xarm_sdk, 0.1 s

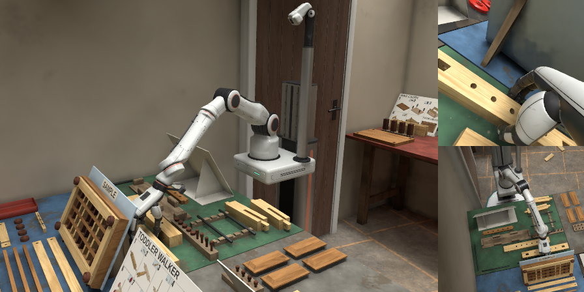R 828 229 797, 0 0 -100, 100 1 0, 54, tips 22 29 177, 34 104 178, 9 105 178, -14 57 94, -31 56 85. Base. Camera 1351 1583 1595, -52 -81 -29, -84 54 0
arm.set_servo_cartesian([828.0, 228.9, 796.7, 179.8, 0.1, 90.4])
arm.set_gripper_position(336)
arm.move_thumb(21.7, 28.9, 176.6)
arm.move_index(33.8, 103.6, 178.1)
arm.move_middle(8.7, 104.5, 178.3)
arm.move_ring(-13.7, 57.0, 93.7)
arm.move_little(-30.6, 55.5, 84.6)
base.move(0.0, 0.0, 0.0)

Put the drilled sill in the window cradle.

arm.set_servo_cartesian([827.5, 228.9, 796.5, 179.8, 0.1, 90.4])
arm.set_gripper_position(225)
arm.move_thumb(22.7, 51.2, 171.6)
arm.move_index(32.8, 92.1, 175.1)
arm.move_middle(8.7, 90.9, 174.3)
arm.move_ring(-13.7, 58.0, 89.7)
arm.move_little(-29.6, 56.5, 81.6)
base.move(0.1, 0.0, 0.0)
